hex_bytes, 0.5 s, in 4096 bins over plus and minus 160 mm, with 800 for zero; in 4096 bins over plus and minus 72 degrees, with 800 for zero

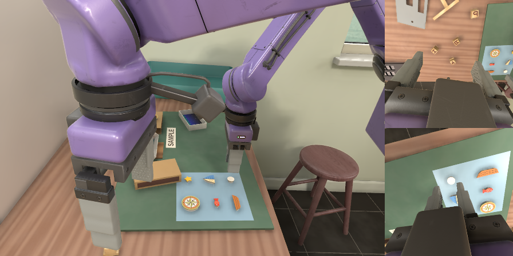R 119 401 517, 0 100 0, -1 0 -100, 30. L -67 235 224, 0 100 0, 19 0 98, 94. Base. Camera 466, 2 51 86, 100 -5 0

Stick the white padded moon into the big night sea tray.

8098218378028017D0ADB7F87FE804800800800000800800800
